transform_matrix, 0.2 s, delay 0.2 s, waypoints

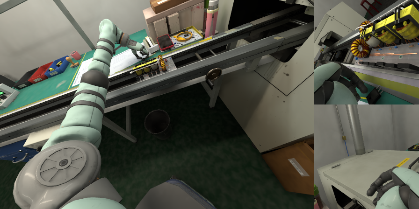R 681 -111 1124, 34 76 -55, 93 -36 8, 17, tips 14 19 90, 14 60 91, 5 37 63. L 657 503 793, 19 -3 -98, -29 95 -8, 12, tips 14 -22 91, 14 -57 92, 5 -36 62. Camera 290 55 1101, 35 51 -79, 55 -79 -27
right matrix: 0.136 0.930 0.342 0.681 0.534 -0.360 0.765 -0.111 0.834 0.078 -0.546 1.124; gripper: 0.017; thumb: 0.014 0.019 0.090; index: 0.014 0.060 0.091; middle: 0.005 0.037 0.063
left matrix: -0.937 -0.294 0.187 0.657 -0.304 0.952 -0.028 0.503 -0.170 -0.083 -0.982 0.793; gripper: 0.012; thumb: 0.014 -0.022 0.091; index: 0.014 -0.057 0.092; middle: 0.005 -0.036 0.062

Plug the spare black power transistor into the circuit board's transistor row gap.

right matrix: 0.136 0.930 0.342 0.681 0.534 -0.360 0.765 -0.111 0.834 0.079 -0.546 1.123; gripper: 0.016; thumb: 0.014 0.020 0.090; middle: 0.006 0.037 0.062
left matrix: -0.926 -0.321 0.199 0.656 -0.314 0.947 0.065 0.503 -0.210 -0.003 -0.978 0.790
